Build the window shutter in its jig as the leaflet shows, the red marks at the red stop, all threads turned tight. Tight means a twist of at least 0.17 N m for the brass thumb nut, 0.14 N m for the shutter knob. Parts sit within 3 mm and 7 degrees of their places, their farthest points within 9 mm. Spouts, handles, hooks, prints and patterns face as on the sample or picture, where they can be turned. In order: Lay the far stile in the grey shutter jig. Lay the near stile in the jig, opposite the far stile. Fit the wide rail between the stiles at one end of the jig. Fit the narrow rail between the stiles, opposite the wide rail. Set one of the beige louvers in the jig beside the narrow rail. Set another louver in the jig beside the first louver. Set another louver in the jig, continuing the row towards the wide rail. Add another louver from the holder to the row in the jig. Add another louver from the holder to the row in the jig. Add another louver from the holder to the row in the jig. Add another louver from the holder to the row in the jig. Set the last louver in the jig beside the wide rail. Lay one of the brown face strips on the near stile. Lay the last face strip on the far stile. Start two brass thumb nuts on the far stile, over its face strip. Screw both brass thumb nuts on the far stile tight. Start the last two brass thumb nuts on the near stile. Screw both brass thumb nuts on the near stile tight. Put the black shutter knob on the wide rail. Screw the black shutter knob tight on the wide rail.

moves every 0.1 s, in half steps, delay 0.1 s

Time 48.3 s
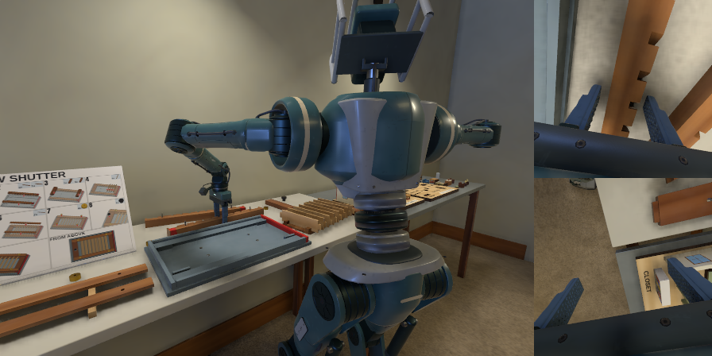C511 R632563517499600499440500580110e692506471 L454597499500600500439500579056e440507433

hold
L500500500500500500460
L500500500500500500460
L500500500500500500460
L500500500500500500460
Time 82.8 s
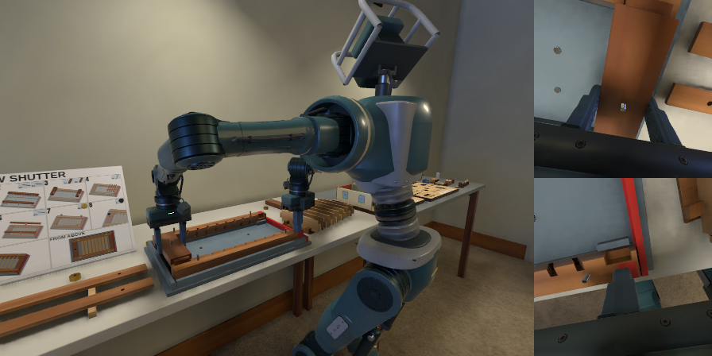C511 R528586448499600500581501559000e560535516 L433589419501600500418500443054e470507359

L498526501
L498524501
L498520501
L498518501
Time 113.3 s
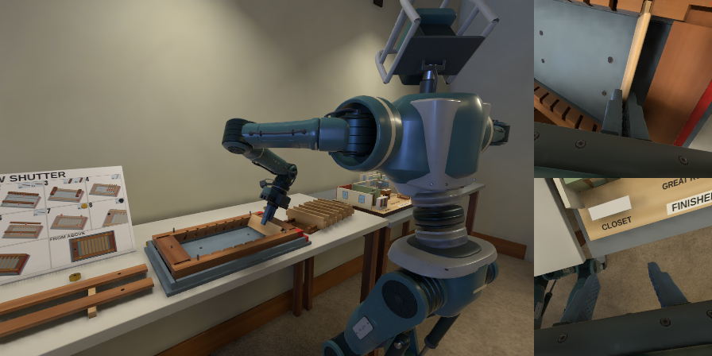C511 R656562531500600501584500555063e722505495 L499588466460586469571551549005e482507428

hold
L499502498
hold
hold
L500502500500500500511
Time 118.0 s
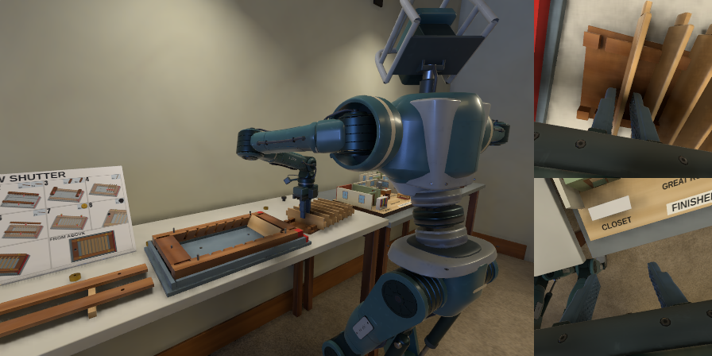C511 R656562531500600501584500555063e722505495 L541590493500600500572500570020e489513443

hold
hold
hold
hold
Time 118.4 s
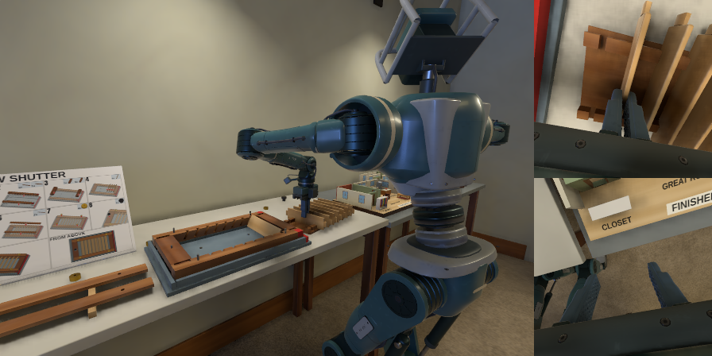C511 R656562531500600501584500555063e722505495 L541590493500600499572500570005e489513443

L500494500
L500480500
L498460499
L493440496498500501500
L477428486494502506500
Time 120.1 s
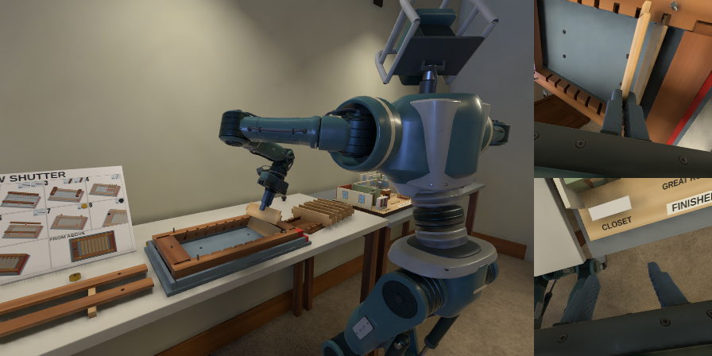C511 R656562531500600501584500555063e722506495 L498575465464587465571550550005e480502424

L497508497
hold
hold
L495510497
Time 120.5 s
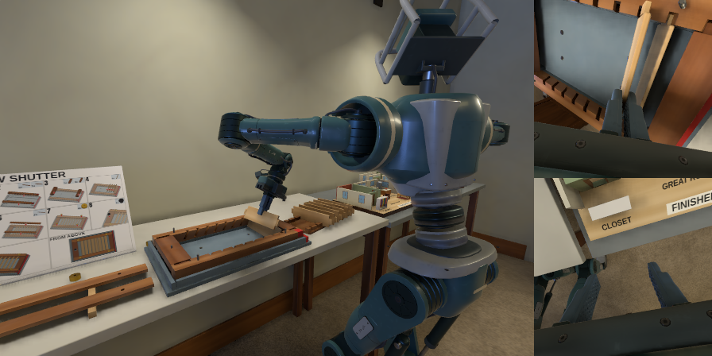C511 R656562531500600501584500555063e722506495 L497578464464586465571550550005e480503423

L491520492
L487526491
L487528491
L486528490
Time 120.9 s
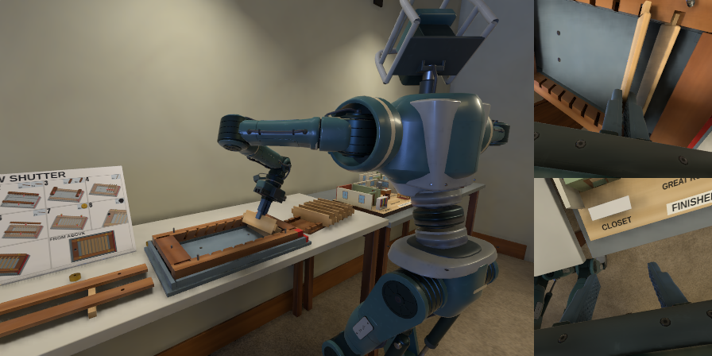C511 R656562531500600501584500555063e722506495 L495582463464586465571550550005e480504422

L487526491499500498500
L491516497
L494508500501500502500
L496504501503502503500
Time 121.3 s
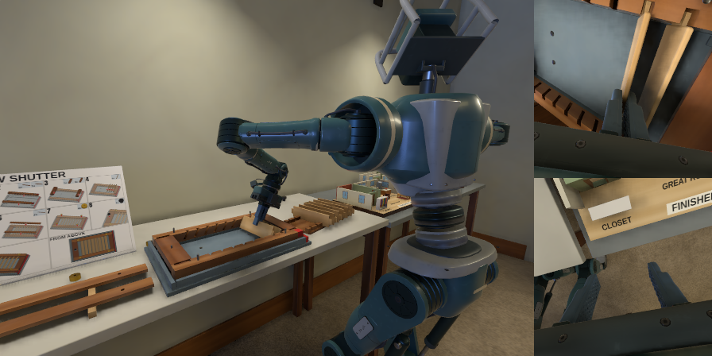C511 R656562531500600501584500555063e722506495 L493587461464587465571549550005e479506421

L496506501506504505500
L496506499507504504500
L496508499507504504500e498494494
L497508497
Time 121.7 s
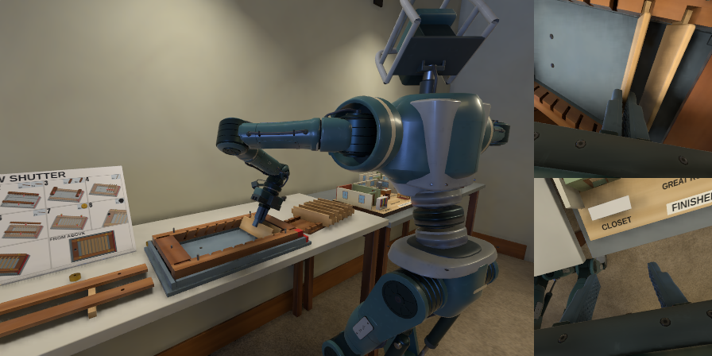C511 R656562531500600501584500555063e722506495 L492588460461587469571549550005e479507420

L497506497502502501500
hold
L499502498
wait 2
L500502500500500500511
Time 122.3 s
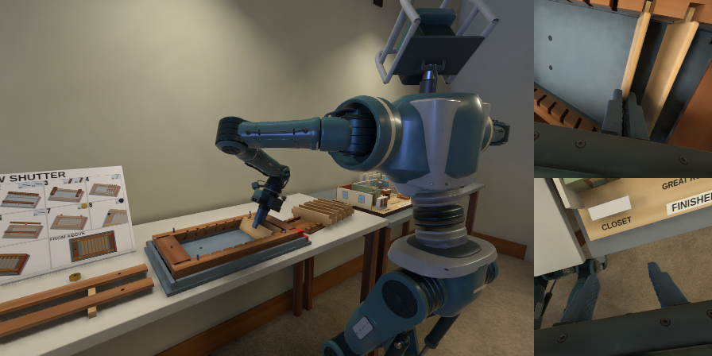C511 R656562531500600501584500555063e722505495 L492589460460587471571549550005e479506419

hold
hold
L500500500
L502494501
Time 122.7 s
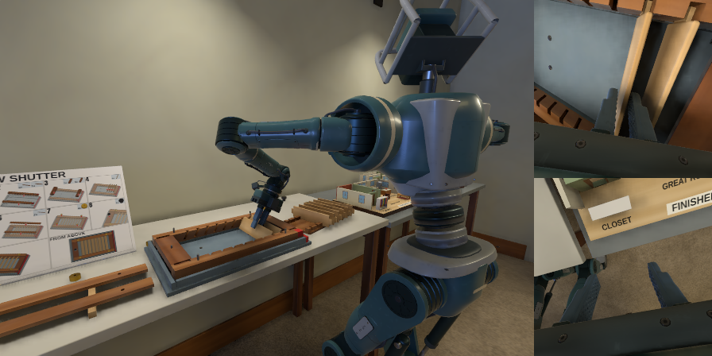C511 R656562531500600501584500555063e722505495 L492589460460587471571549550016e479506419

L506482506
L514468512
L522458516
L539460526503498495500
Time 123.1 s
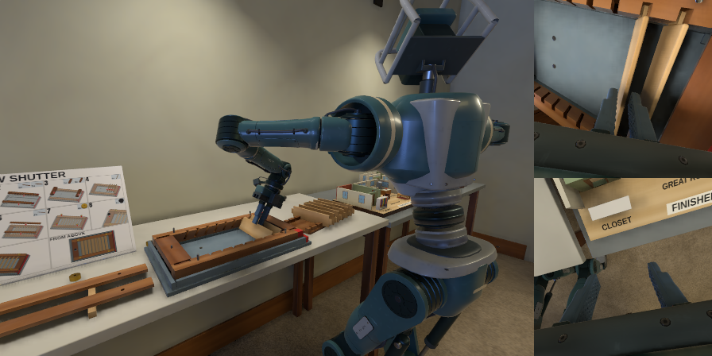C511 R656562531500600501584500555063e722505495 L494585462460587471571549550016e479505419

L558468541507496489500
L577480552510494484500
L585490558513494481500
L590498560514492479500
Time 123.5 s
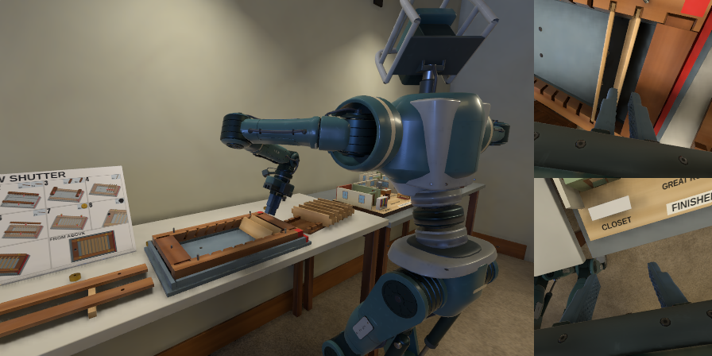C511 R656562531500600501584500555063e722505495 L509579472470592476574538556016e482503429

L590500562516492478500
L590498562517492480500
L590498562517492480500e525506549
L586498562517494480500e527504546
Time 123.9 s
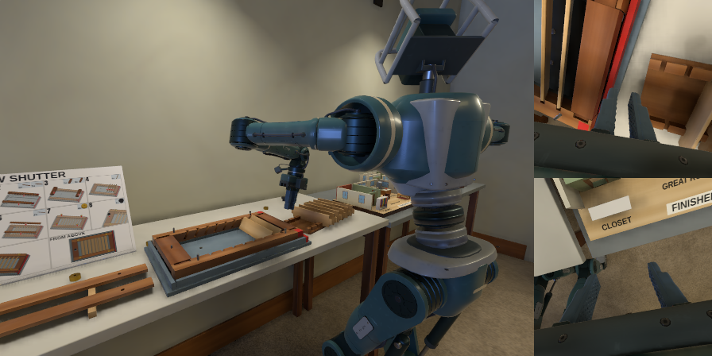C511 R656562531500600501584500555063e722505495 L528578485485598486574520564016e487505440

L583498558517494480500
L574498551514494483500
L561498542513494488500
L543498531510496491500
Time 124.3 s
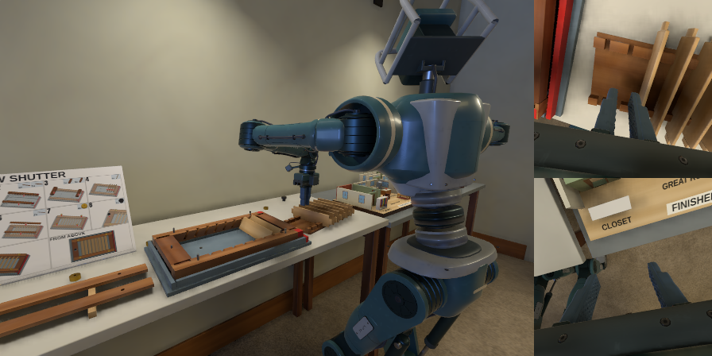C511 R656562531500600501584500555063e722506495 L543578496496600495573506568016e491507446

L530498522506498494500
L516500512503498497500
L508500506501500498500
hold
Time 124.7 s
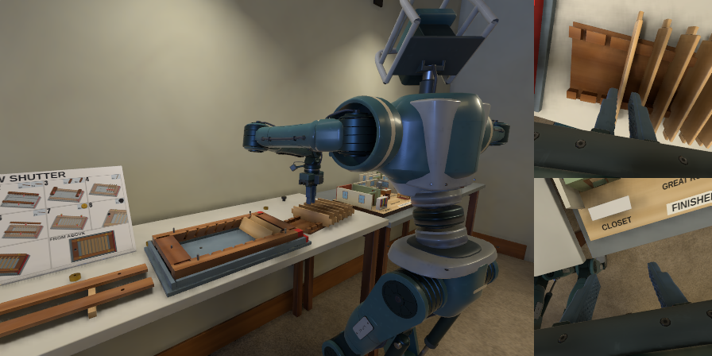C511 R656562531500600501584500555063e722506495 L548578500500600499572501569016e494508450

hold
hold
L499512498500500500504
L499522498
L500534500
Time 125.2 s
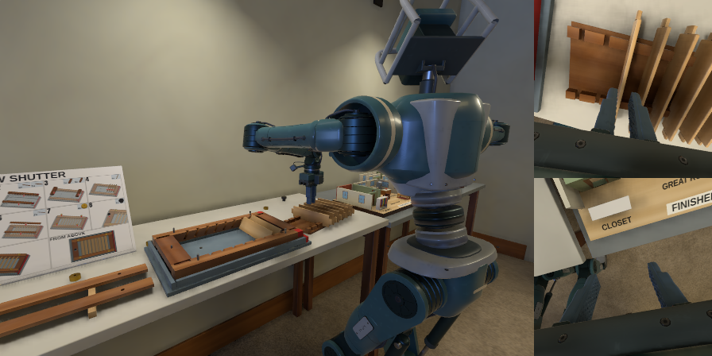C511 R656562531500600501584500555063e722506495 L548578500500600499572500569020e494509450

L500538500
L500538500502500499500
L500532500
L500526500
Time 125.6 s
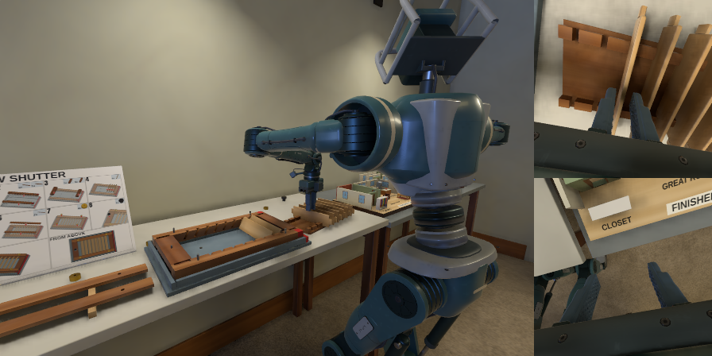C511 R656562531500600501584500555063e722506495 L548586500501600499572500569020e494512450

L500520500
hold
L500504500
L500500500
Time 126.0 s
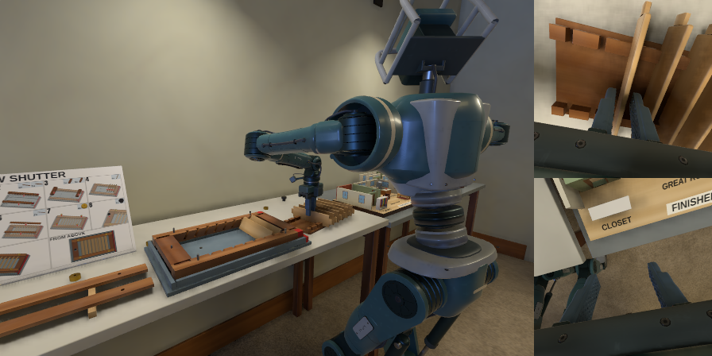C511 R656562531500600501584500555063e722506495 L548590499501600500572500569020e495515450

hold
L500500500500500500480
hold
hold
hold
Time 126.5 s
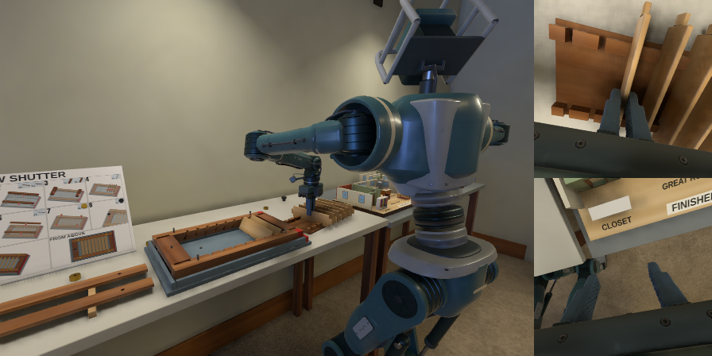C511 R656562531500600501584500555063e722506495 L548590500501600500572500569006e494515450

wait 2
L500498500
L500486500
L500472500
L497452497
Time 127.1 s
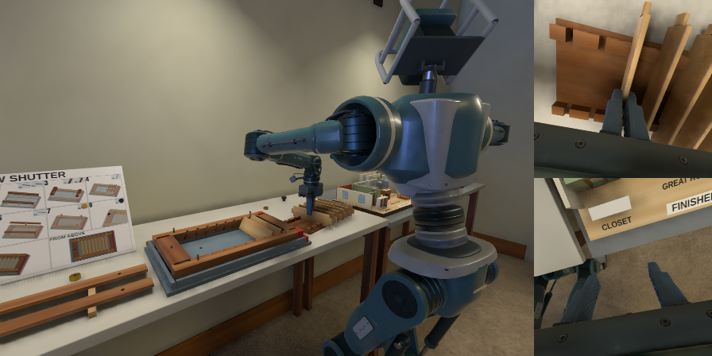C511 R656562531500600501584500555063e722506495 L548589500501600500572500569005e494514450

L489438493498500501500
L471428480494502506500
L450428465488504510500
L429448453483506513500
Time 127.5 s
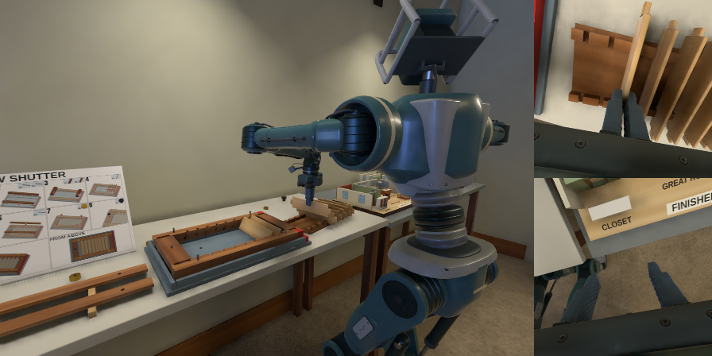C511 R656562531500600501584500555063e722506495 L545577498499600498573502569005e492508448

L414474445482506516500e471468454
L408492438480506517500
L407496436481506518500
L407500436479506519500
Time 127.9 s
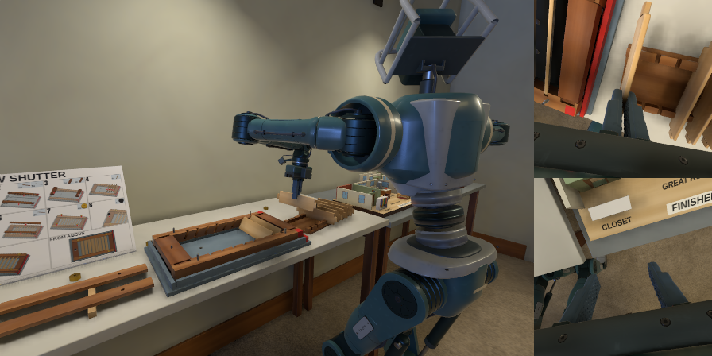C511 R656562531500600501584500555063e722506495 L528570486488598486574518564005e486501438

L406498439481506518500
L406498439481506518500
L408500438481506520500
L413506441482506518500
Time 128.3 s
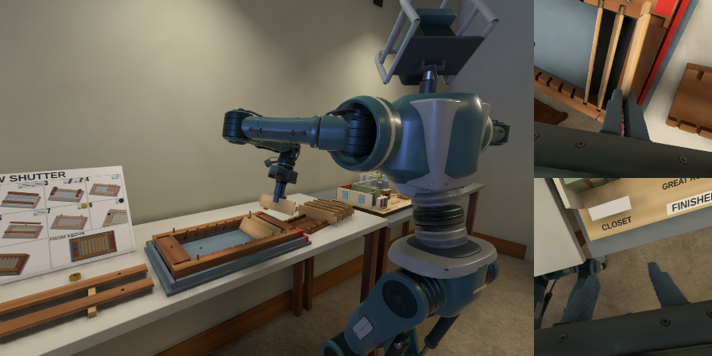C511 R656562531500600501584500555063e722506495 L509569473475593473574536557005e481500427

L421514447486506515500e489498457
L442528459493504511500
L462536472495502506500
L478534482
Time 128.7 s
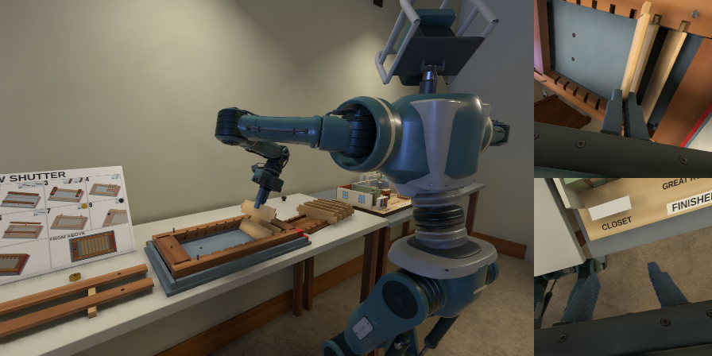C511 R656562531500600501584500555063e722506495 L493573462464587466571549550005e479501417

L488524489
L494512495
hold
hold
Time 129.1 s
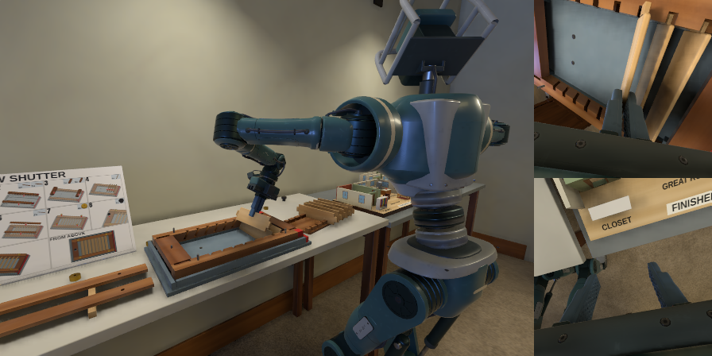C511 R656562531500600501584500555063e722506495 L489578459463586465571550549005e478503415

hold
hold
hold
L502500499
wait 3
L495508497
L489518493502500499500
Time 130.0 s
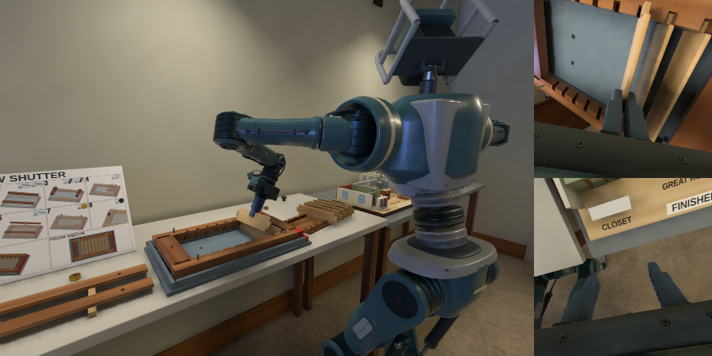C511 R656562531500600501584500555063e722506495 L489578459463586465571550549005e478503415

L487526491
L486528490500498500500
L486530490
L489528491
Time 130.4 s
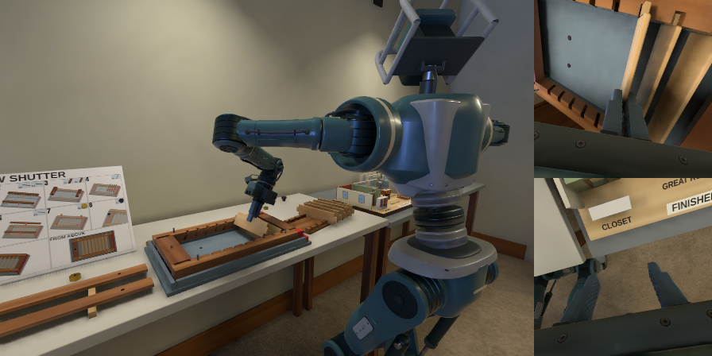C511 R656562531500600501584500555063e722506495 L487583457464587465571550550005e478505414

L491516497
L494506502
L496504501502502501500
L498506499505504503500
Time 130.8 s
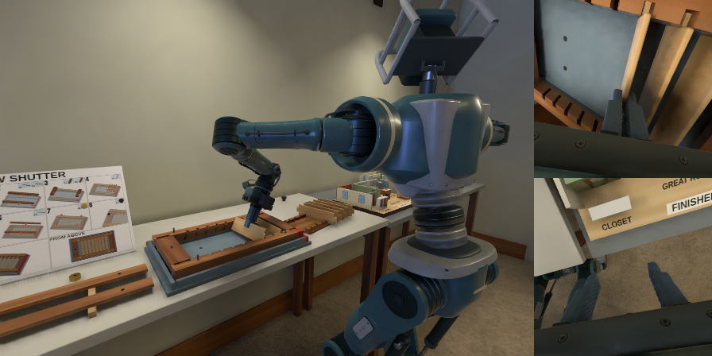C511 R656562531500600501584500555063e722506495 L485587456464586465571550550005e478506413

L498508499507506504500
L497508497506504505500
L497508497505504503500
L497508497502502501500
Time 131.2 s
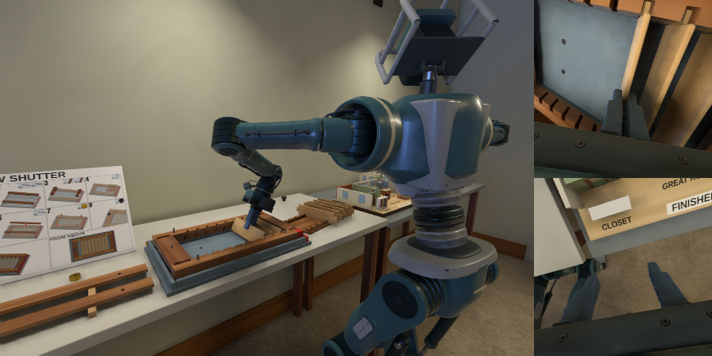C511 R656562531500600501584500555063e722506495 L485588455460587470571550550005e477507411

L499504496
hold
hold
hold
L500500500500500500511
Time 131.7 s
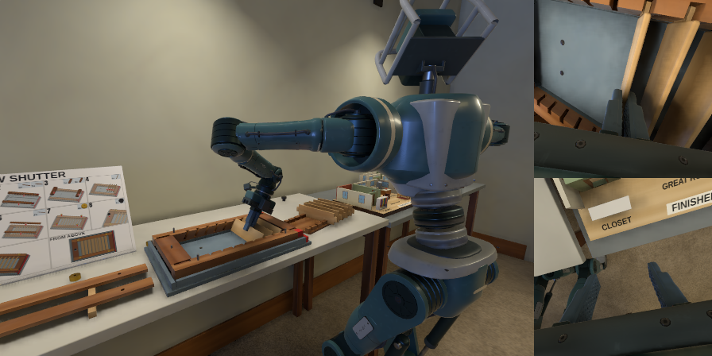C511 R656562531500600501584500555063e722506495 L484589455460587471571549550005e477507410

hold
hold
hold
L503494503
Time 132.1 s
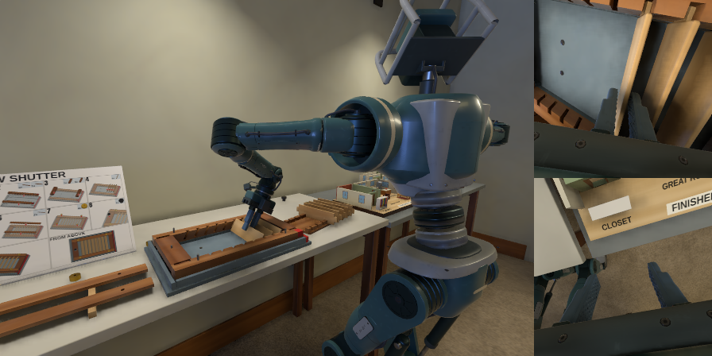C511 R656562531500600501584500555063e722506495 L484589455460587471571549550016e477507410

L508482506
L516466512
L526454517
L542450529501498498500
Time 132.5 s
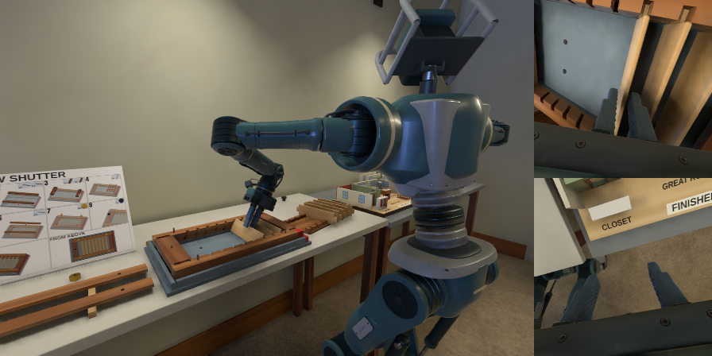C511 R656562531500600501584500555063e722506495 L486585456460587471571549550016e477506411

L562454546506498492500
L578468558509496487500e514484560
L589486565510494484500
L594500568512494484500
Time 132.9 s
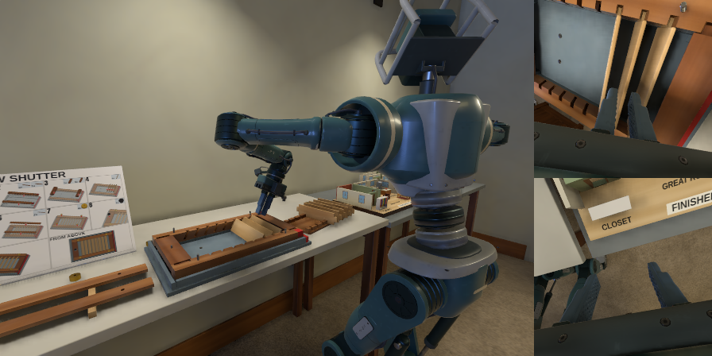C511 R656562531500600501584500555063e722506495 L498576465465590474573544553016e479502419

L596504567513494481500
L596504567515492481500
L594504568516492483500
L594504568514494483500
